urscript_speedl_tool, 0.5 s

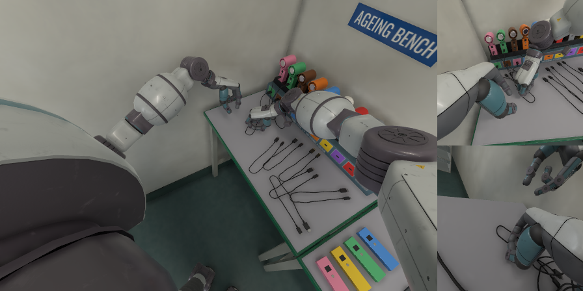R 184 743 617, -7 100 3, -92 -8 38, 0, tips 24 47 133, 28 63 135, 9 54 81. L 65 609 629, 24 94 -25, -77 2 -64, 11, tips 21 -35 153, 23 -81 155, 9 -54 93. Base. Camera 743, 0 82 57, 100 0 0

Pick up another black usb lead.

speedl(in_tool([0.043, 0.025, -0.036, -0.01, 0.01, 0.03]), a=5) # right
rq_move(255) # right
set_thumb([0.000, 0.002, -0.001]) # right
set_index([0.000, 0.000, 0.000]) # right
set_middle([0.000, 0.003, -0.004]) # right
speedl(in_tool([0.000, 0.000, 0.000, 0.00, 0.00, 0.00]), a=5) # left
rq_move(230) # left
set_thumb([0.000, 0.000, 0.000]) # left
set_index([0.000, 0.000, 0.000]) # left
set_middle([0.000, 0.000, 0.000]) # left
set_base([0.000, 0.000, 0.000])
